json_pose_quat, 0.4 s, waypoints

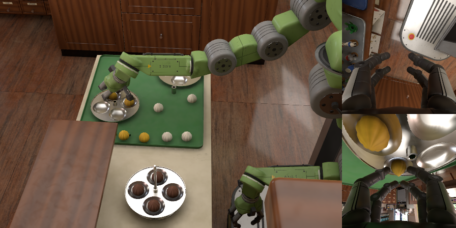R 761 -129 861, 43 -39 -82, 67 74 0, 35, tips 19 -26 146, 18 25 146, -18 10 146, -18 -10 146. L 213 188 560, 0 0 -100, -94 -34 0, 39, tips 18 27 147, 18 -27 147, -18 -27 147, -18 27 147. Base. Camera 397 997 1889, 8 -70 -71, -99 -12 1
{"right": {"position": [0.761, -0.129, 0.861], "rotation": [0.282, 0.341, 0.890, -0.109], "gripper": 0.035, "thumb": [0.019, -0.026, 0.146], "index": [0.018, 0.025, 0.146], "middle": [-0.018, 0.010, 0.146], "ring": [-0.018, -0.010, 0.146]}, "left": {"position": [0.213, 0.188, 0.560], "rotation": [0.001, 0.818, -0.575, 0.000], "gripper": 0.039, "thumb": [0.018, 0.027, 0.147], "index": [0.018, -0.027, 0.147], "middle": [-0.018, -0.027, 0.147], "ring": [-0.018, 0.027, 0.147]}, "base": [0.000, 0.000, 0.000]}

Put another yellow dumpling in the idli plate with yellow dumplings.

{"right": {"rotation": [0.281, 0.337, 0.892, -0.106], "gripper": 0.037, "thumb": [0.019, -0.027, 0.146], "index": [0.018, 0.026, 0.146], "middle": [-0.018, 0.025, 0.146], "ring": [-0.018, -0.025, 0.146]}, "left": {"position": [0.213, 0.187, 0.560], "thumb": [0.018, 0.028, 0.147], "index": [0.018, -0.028, 0.147], "middle": [-0.018, -0.028, 0.147], "ring": [-0.018, 0.028, 0.147]}, "base": [0.001, 0.001, 0.000]}
